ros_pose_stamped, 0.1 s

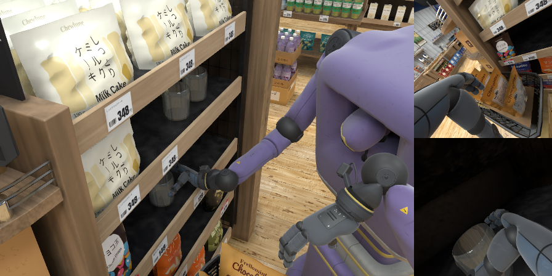R 646 -309 65, 96 4 -28, 5 -100 3, 83, tips 18 -25 97, 26 104 99, 7 104 99. L 466 189 255, 0 0 -100, -100 0 0, 83, tips 17 11 104, 26 -92 107, 7 -92 107. Camera 799 542 808, -27 -78 -56, -95 32 1
right_pose: {position: {x: 0.6455, y: -0.3090, z: 0.0649}, orientation: {x: -0.799, y: -0.028, z: -0.601, w: 0.003}}
right_gripper: {position: 0.0826}
right_thumb: {thumb_x: 0.0179, thumb_y: -0.0245, thumb_z: 0.0971}
right_index: {index_x: 0.0263, index_y: 0.1044, index_z: 0.0991}
right_middle: {middle_x: 0.0072, middle_y: 0.1043, middle_z: 0.0991}
left_pose: {position: {x: 0.4664, y: 0.1893, z: 0.2549}, orientation: {x: 0.707, y: -0.707, z: 0.002, w: 0.000}}
left_gripper: {position: 0.0826}
left_thumb: {thumb_x: 0.0168, thumb_y: 0.0108, thumb_z: 0.1042}
left_index: {index_x: 0.0263, index_y: -0.0918, index_z: 0.1066}
left_middle: {middle_x: 0.0072, middle_y: -0.0918, middle_z: 0.1066}

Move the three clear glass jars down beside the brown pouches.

right_pose: {position: {x: 0.6457, y: -0.3090, z: 0.0652}, orientation: {x: -0.799, y: -0.028, z: -0.601, w: 0.003}}
right_thumb: {thumb_x: 0.0167, thumb_y: -0.0320, thumb_z: 0.0898}
right_index: {index_x: 0.0263, index_y: 0.1134, index_z: 0.0915}
right_middle: {middle_x: 0.0072, middle_y: 0.1133, middle_z: 0.0921}
left_pose: {position: {x: 0.4663, y: 0.1894, z: 0.2549}, orientation: {x: 0.707, y: -0.707, z: 0.002, w: 0.001}}
